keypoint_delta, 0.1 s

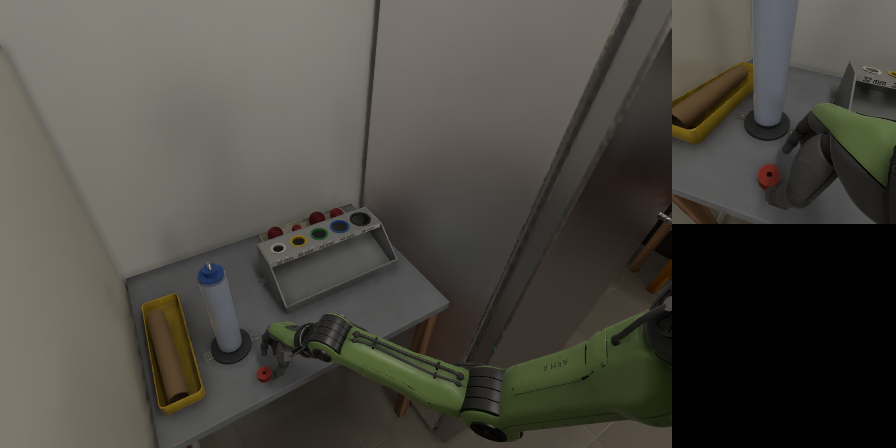R -130 768 436, -37 91 -20, -48 0 88, 30, tips 15 15 124, 15 78 125, 7 43 74, -10 40 66. Base. Camera 813, 1 64 77, 100 -2 0

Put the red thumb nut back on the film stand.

R493518496499500504503500494t500503500i500498500m499500500r500500500 B500500500
